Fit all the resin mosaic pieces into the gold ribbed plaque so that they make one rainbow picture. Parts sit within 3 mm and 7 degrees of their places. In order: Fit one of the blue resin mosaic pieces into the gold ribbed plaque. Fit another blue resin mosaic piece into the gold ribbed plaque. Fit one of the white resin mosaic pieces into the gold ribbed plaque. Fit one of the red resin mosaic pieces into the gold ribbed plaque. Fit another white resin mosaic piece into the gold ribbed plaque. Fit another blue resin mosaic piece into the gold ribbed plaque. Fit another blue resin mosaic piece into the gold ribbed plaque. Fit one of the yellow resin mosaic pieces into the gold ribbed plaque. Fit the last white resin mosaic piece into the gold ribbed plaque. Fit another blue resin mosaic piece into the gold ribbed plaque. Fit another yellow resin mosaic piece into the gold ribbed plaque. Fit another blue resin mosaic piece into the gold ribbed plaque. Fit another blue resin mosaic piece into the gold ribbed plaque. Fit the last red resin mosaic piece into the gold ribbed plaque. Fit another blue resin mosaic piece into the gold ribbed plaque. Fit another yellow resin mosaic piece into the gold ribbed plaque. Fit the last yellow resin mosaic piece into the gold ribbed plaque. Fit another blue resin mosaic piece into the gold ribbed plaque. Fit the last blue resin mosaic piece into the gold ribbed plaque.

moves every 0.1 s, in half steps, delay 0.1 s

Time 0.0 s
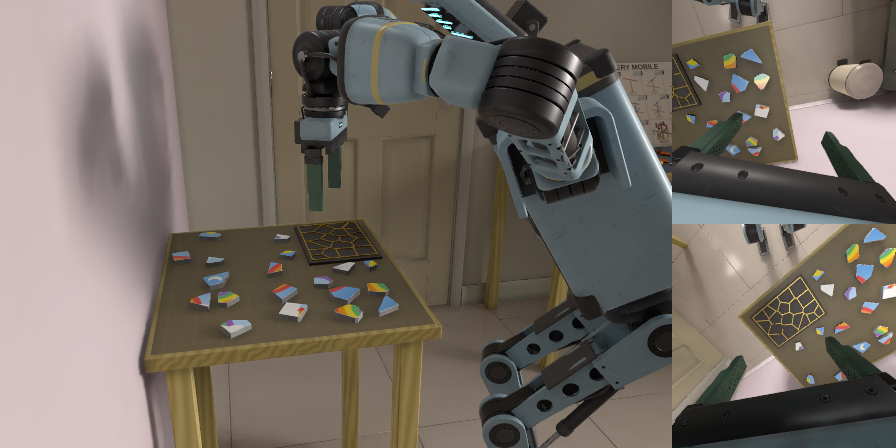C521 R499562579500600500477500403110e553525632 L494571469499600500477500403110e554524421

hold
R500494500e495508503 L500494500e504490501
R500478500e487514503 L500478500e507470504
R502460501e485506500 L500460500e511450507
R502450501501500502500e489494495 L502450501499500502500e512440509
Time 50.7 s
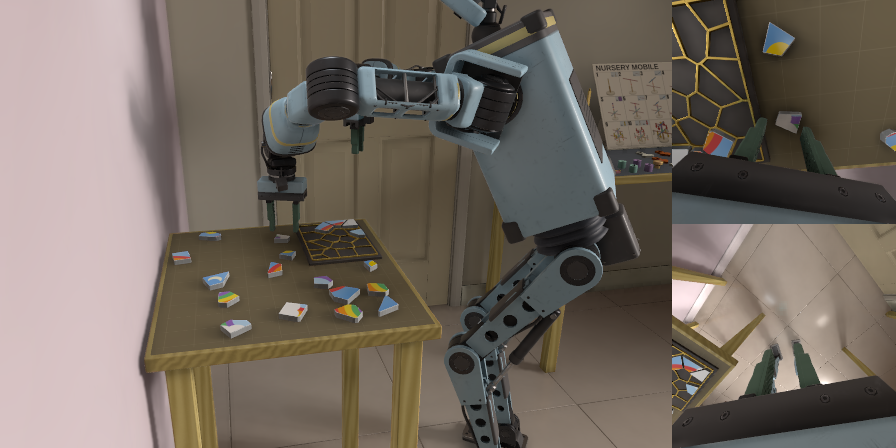C521 R514600666500600500540500592027e567560722 L465629581500600500401500514048e497536521

hold
hold
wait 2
L500510500e498514499
L500518500e498516499
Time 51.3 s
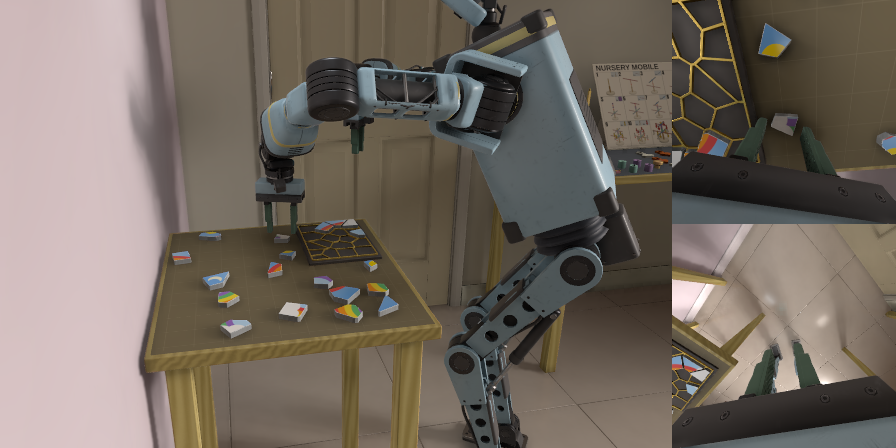C521 R514600666500600500540500592027e567560722 L464630580499600500401499513048e496537521

L500520500
L499514502
L502512501
L501506498
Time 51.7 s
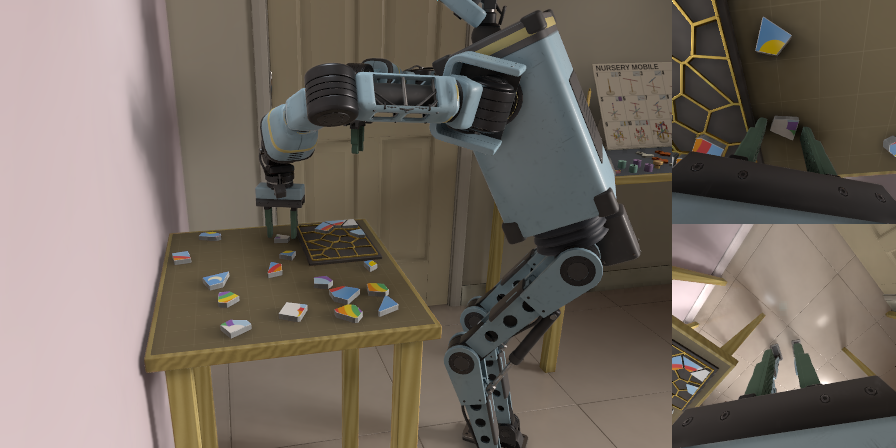C521 R514600666500600500540500592027e567560722 L464633581500600500401500513048e496540522

hold
hold
L500500500500500500482
hold
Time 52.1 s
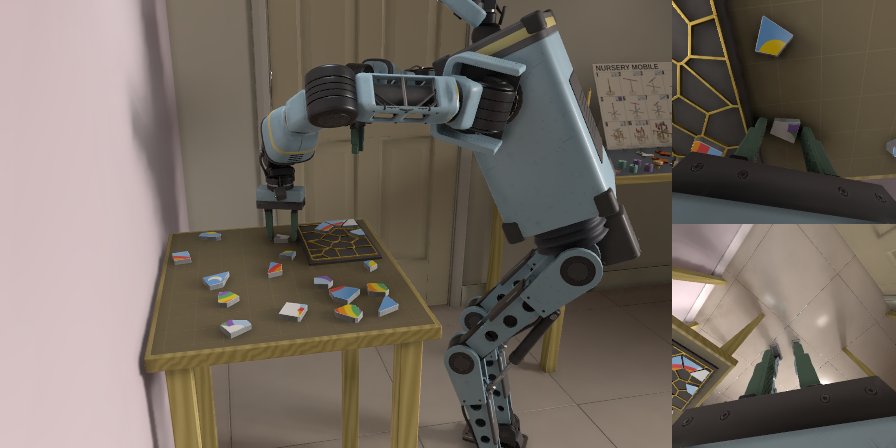C521 R514600666500600500540500592027e567560722 L465634580499600500401499513048e496540522

hold
hold
L500498500
L499490502500500500495
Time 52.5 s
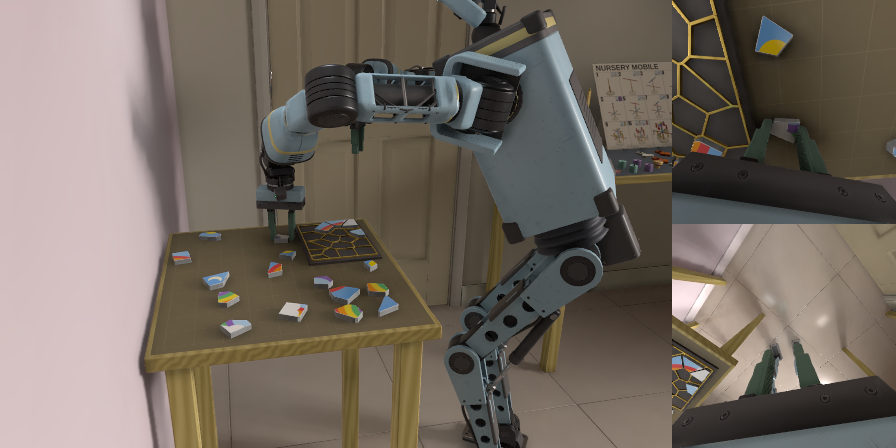C521 R514600666500600500540500592027e567560722 L465634580500600500401500513034e496540522

L502480501
L514476504500496500500
L529476508500490500500
L549476511500484500500
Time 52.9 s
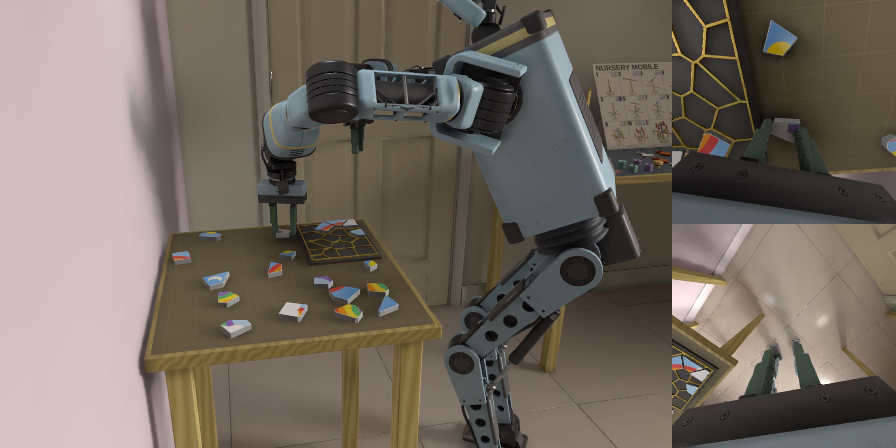C521 R514600666500600500540500592027e567560722 L466630581499600500401499511034e496538521

L568480516500480500500
L586484521501474498500
L600488522501468498500
L605496524500466500500e498492506
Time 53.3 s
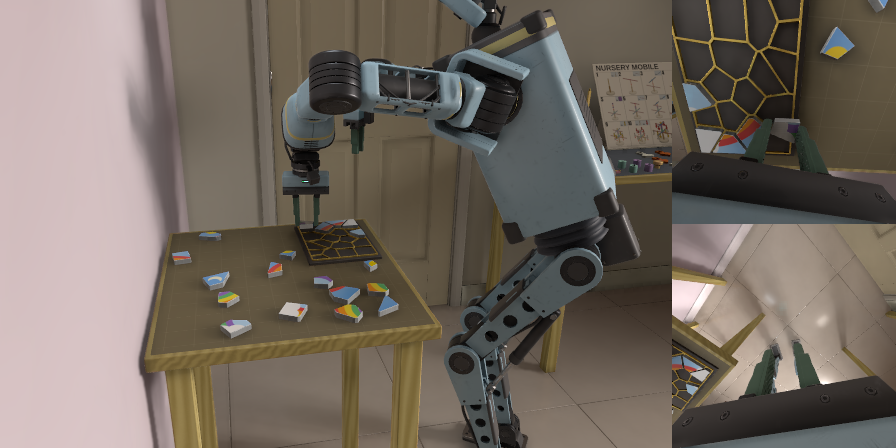C521 R514600666500600500540500592027e567560722 L485626585499600500400499491034e498532519

L603502525500466500500
L589508522501472498500
L573514515501478498500
L549510511501484498500
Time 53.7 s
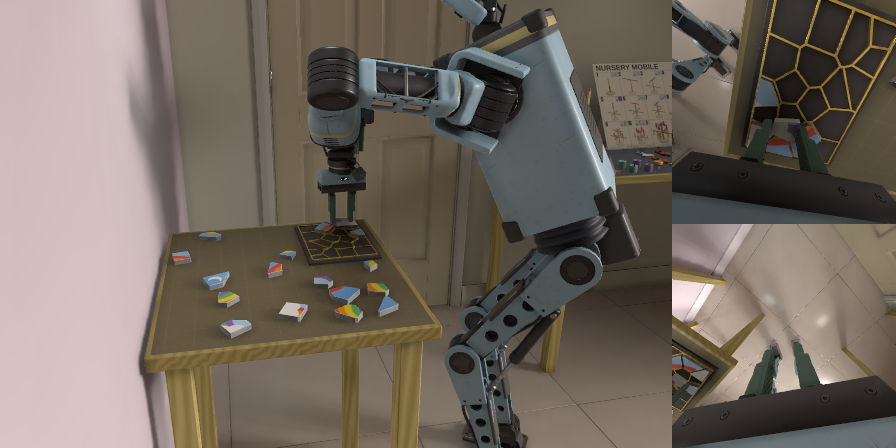C521 R514601666500600500540500592027e567559722 L505627590499600500405499470034e496532524

L529508508500490500500
L514504504500494500500
hold
hold
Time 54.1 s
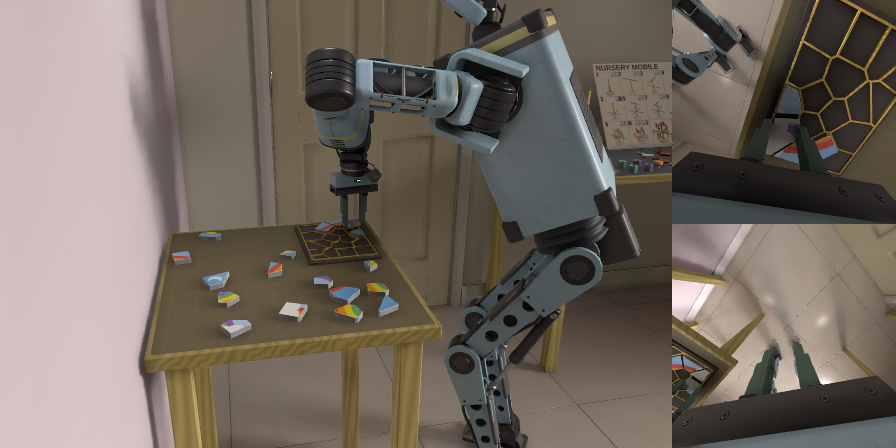C521 R514600666500600500540500592027e567559722 L509628591499600500406499465034e496533526

hold
L500508500
L500514500
L501516498
L498514499
